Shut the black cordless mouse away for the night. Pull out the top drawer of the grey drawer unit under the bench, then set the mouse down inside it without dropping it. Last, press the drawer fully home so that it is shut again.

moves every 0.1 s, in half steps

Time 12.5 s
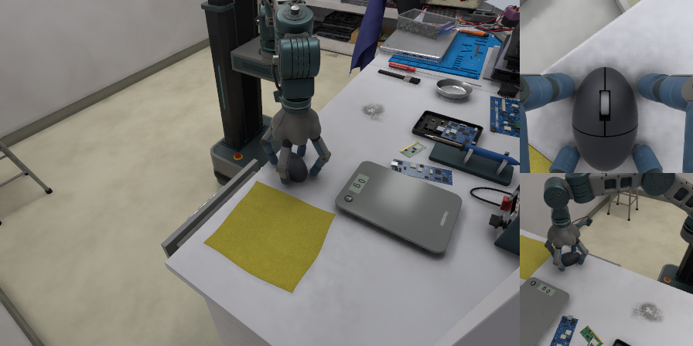C545 R517627381500600500591500458078t500451657i549500657m500549658r451500657e514553453

Rt500512500m500488500r512500500
Rt500502499i496500499m500496499r503500499
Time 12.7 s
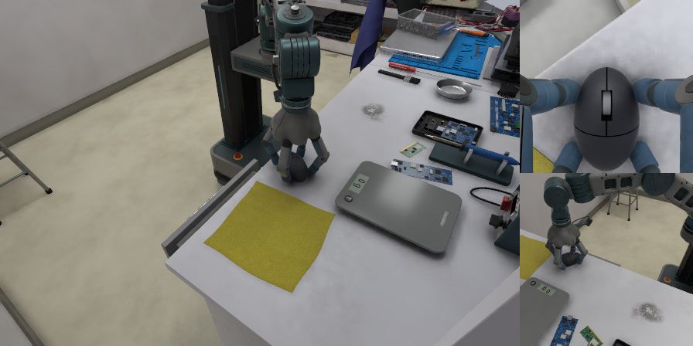C545 R517627381500600500591500458069t500456657i544500658m500544658r455500657e514553453

R500504500t500506498i488500497m500488497r511500497
Rt500512496i479500493m500479493r520500494
Rt500515496i477500492m500477492r523500493
R500500500
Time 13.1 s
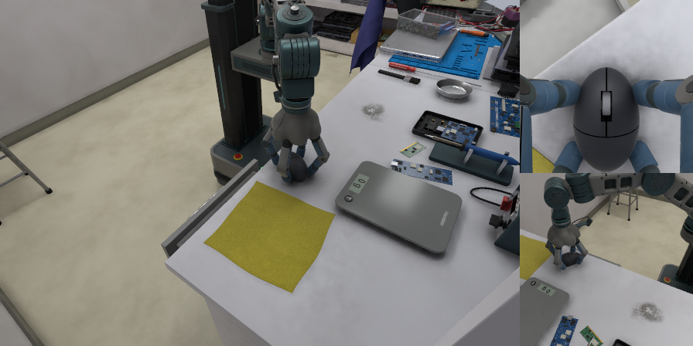C545 R518627381500600500591500458066t500457657i542500657m500542657r457500657e514553453

R501496502t500513496i478500493m500478493
R499486504
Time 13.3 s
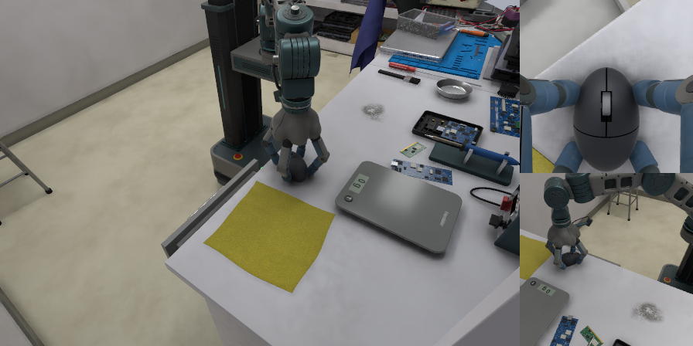C545 R518627381500600500591500458066t500457656i542500657m500542657r457500657e514553453

R499474509
R499462515e493478515
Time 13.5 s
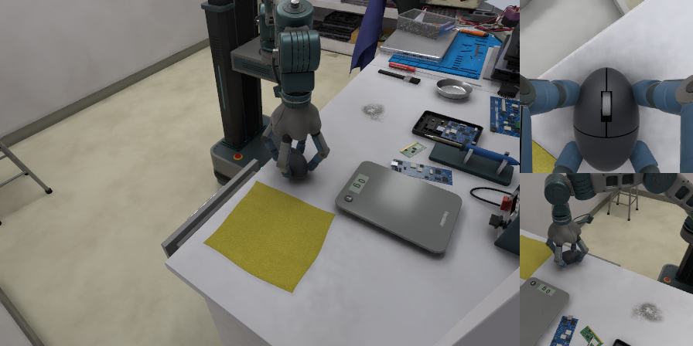C545 R517623382500600500591500458066t500457656i542500657m500542657r457500657e514551454

R501454521e492472520
R500458530
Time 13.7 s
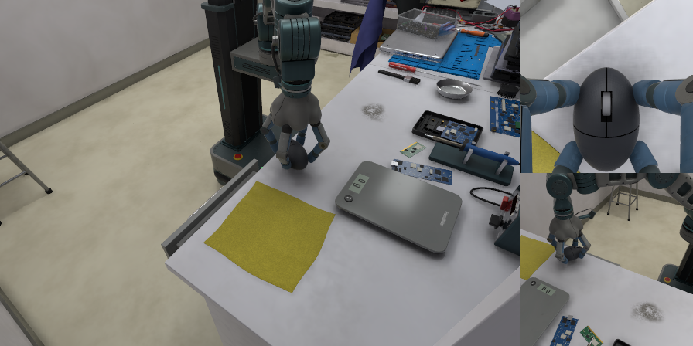C545 R517618385500600500591500458066t500457656i542500657m500542657r457500657e513548456

R499470534
R498484524
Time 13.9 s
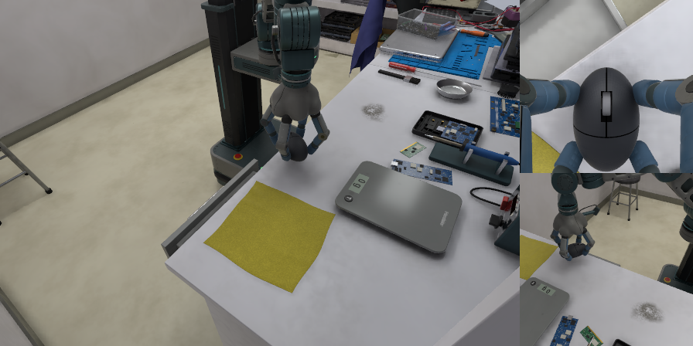C545 R517616388500600499591500458066t500457656i542500657m500542657r457500657e512544460

hold
hold
